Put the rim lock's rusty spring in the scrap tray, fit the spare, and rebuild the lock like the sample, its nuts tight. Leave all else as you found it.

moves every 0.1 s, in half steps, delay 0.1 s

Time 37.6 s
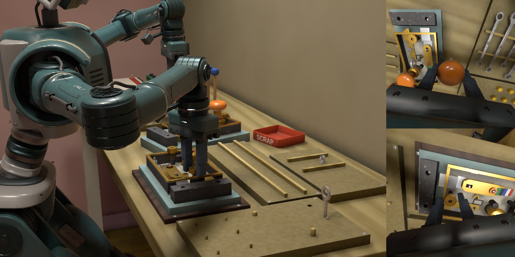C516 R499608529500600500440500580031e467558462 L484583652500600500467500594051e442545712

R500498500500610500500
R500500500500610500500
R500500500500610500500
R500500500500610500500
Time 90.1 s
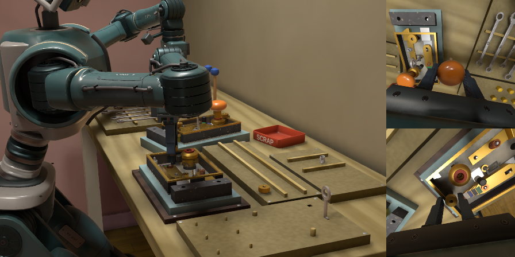C516 R485607568500600500480500402031e496554493 L484583652500600500467500594051e442545712

R500500498500610500500
R500500500500602498500
R500500500500564498500
R500500500500516500482
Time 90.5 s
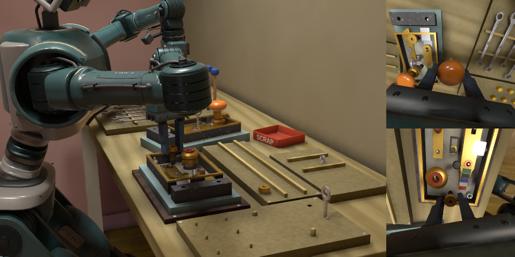C516 R485607568500600500415500447031e496553493 L484583652500600500467500594051e442545712

R500500500500458502500
R500500500500412502500
R500500500500392500500e500500500
R500500500500390502500
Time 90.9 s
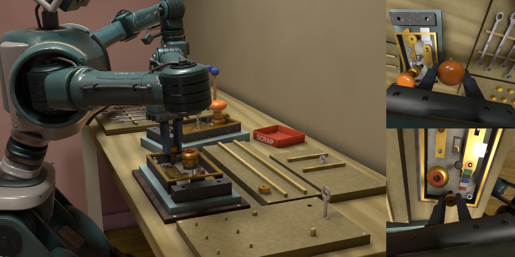C516 R485607568500600500423500436023e496554493 L483583652500600500467500594051e442545712

R500500502500390502500
R500500502500390502500
R500500502500390502500e500502502
R500500502498390502500
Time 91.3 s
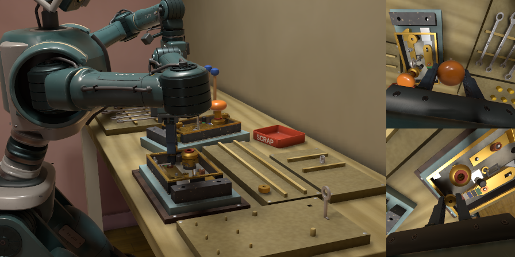C516 R485607567500600500505500400023e496554493 L483583652500600500467500594051e442545712

R500500502500390502500
R500500502500390502500
R500500502500390502500
R501500504500390502500e501498504
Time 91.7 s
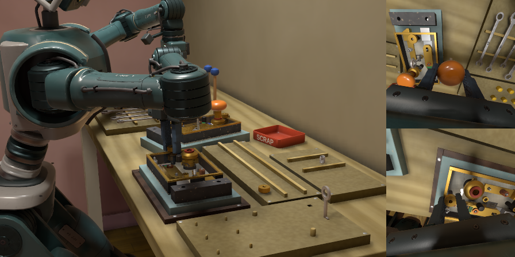C516 R485607567500600500577500437023e496555493 L483583652500600500467500594051e442545712

R499500504500388502500
R499500504500388502500
R499500504500390502500
R498500502499390504500
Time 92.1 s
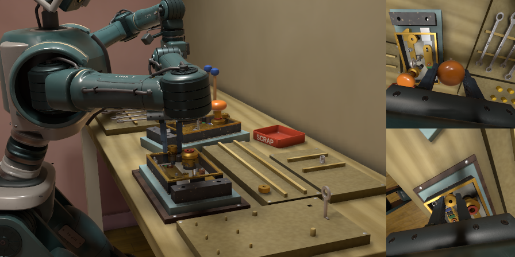C516 R485607567501600500599499515023e496556493 L484583652500600500467500594051e442545712

R498500502499390504500e501498504
R498500502499390504500
R498500502499390504500
R498500502499390504500
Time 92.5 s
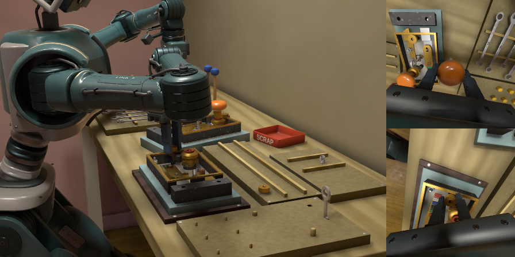C516 R485607567501600500555499583023e496556493 L483583652500600500467500594051e442546712

R496500503498390502500
R496500503498390502500e503500504
R498500502498388502500
R498500502498388502500
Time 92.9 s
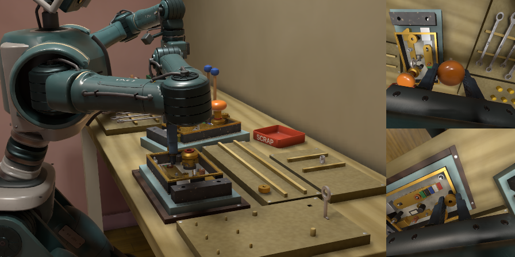C516 R485607568501600501476500597023e496558493 L484583652500600500467500594051e442545712

R498500500498390502500
R498500500498390502500e501498506
R498500500498390502500
R498500500498398502500
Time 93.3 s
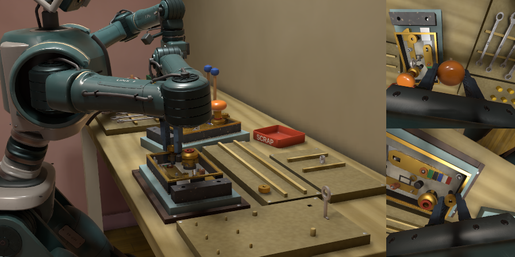C516 R485607568501600501417500556023e496558493 L484583652500600500467500594051e442545712

R498500500498436502500
hold
R498500500498496500500
hold
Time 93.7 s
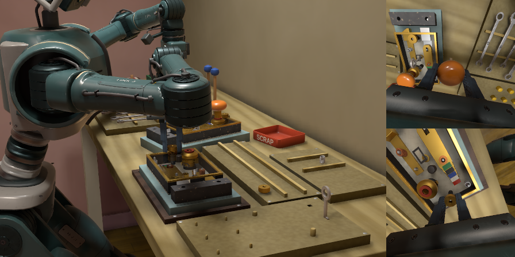C516 R485607568500600500400500500023e496559493 L484583652500600500467500594051e442545712

R498500500500508502510
R498500500500546500508
R500500500500586500500
R502500500500604500500e500490498
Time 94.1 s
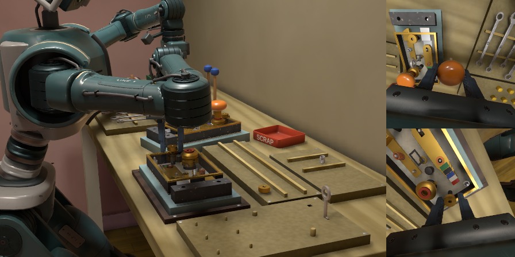C516 R484607568500600500401500514031e496559494 L483583652500600500467500594051e442545712

R500500500500608498500
R500498500498608498500
R500498500500608500500
R500500500500608500500
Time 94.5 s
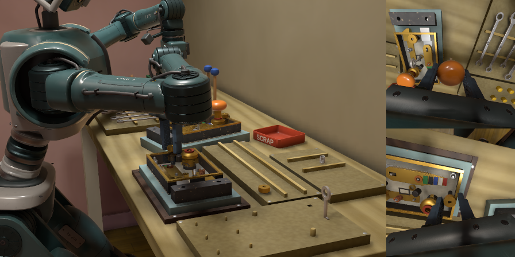C516 R485607568500600500441500581031e497558494 L483583652500600500467500594051e442545712

R500500500500608498500
R500500500500608498500
R500500500500608498500
R500500500500608498500e501494496
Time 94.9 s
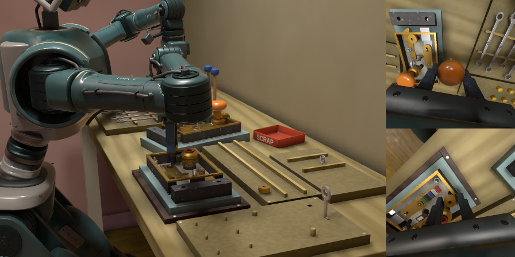C516 R485607568500600500519500598031e496558494 L484583652500600500467500594051e442545712

R500500500502608498500
R500500500502606498500
R500502500500606500500e500494498 Le500500498
R500500500500608500500
